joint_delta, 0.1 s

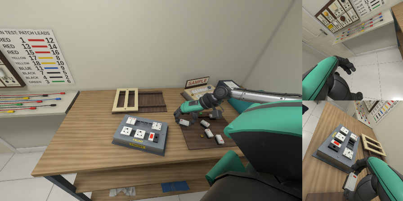R joints 85 117 -104 123 108 -40 -43, 316 -416 106, -1 1 -100, 83 56 -1, 41, tips 15 19 124, 24 75 125, 6 75 125, -10 43 56, -22 42 51. L joints 60 108 -50 104 101 -58 0, 424 520 298, 0 0 -100, -100 0 0, 55, tips 15 -12 124, 24 -81 126, 6 -82 125, -10 -40 66, -21 -39 60. Torso joints 333. Base. Head -35 37. Camera 108 -50 552, 62 -46 -63, -58 -82 3

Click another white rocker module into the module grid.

R457455536527351563753485t501511498i499494499m500495499r500500500l501499500 L500500500500501500500501t500501500m500499500r500500500l500500500 B500500500
